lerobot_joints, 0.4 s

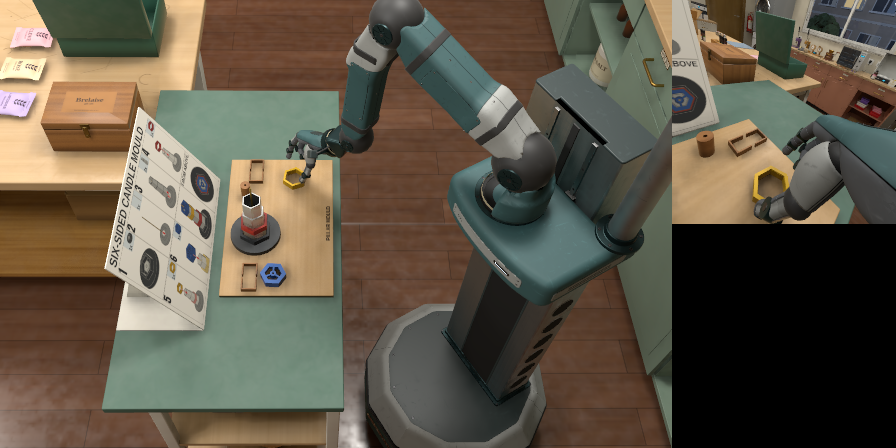R joints 67 53 121 -39 38, 292 -459 72, 42 -5 -91, -10 -99 1, 45, tips 15 6 124, 15 88 125, 6 43 75. Torso joints 815. Base. Camera 788 530 1418, -30 -48 -82, -86 51 2
{"j1.pos": 66.8, "j2.pos": 53.4, "j3.pos": 121.4, "j4.pos": -38.8, "j5.pos": 37.6, "grip.pos": 46, "thumb_x.pos": 15.0, "thumb_y.pos": 6.1, "thumb_z.pos": 124.4, "index_x.pos": 15.4, "index_y.pos": 88.0, "index_z.pos": 125.4, "middle_x.pos": 6.2, "middle_y.pos": 43.3, "middle_z.pos": 74.7, "t1.pos": 814.9, "forward.pos": 0.0, "left.pos": 0.0, "turn_left.pos": 0.0}

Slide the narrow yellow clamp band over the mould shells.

{"j1.pos": 67.8, "j2.pos": 53.5, "j3.pos": 120.6, "j4.pos": -37.4, "j5.pos": 36.5, "grip.pos": 47, "thumb_x.pos": 14.8, "thumb_y.pos": 6.5, "thumb_z.pos": 124.3, "index_x.pos": 15.4, "index_y.pos": 87.4, "index_z.pos": 125.4, "middle_x.pos": 6.2, "middle_y.pos": 43.3, "middle_z.pos": 74.8, "t1.pos": 814.9, "forward.pos": 0.0, "left.pos": 0.0, "turn_left.pos": 0.0}
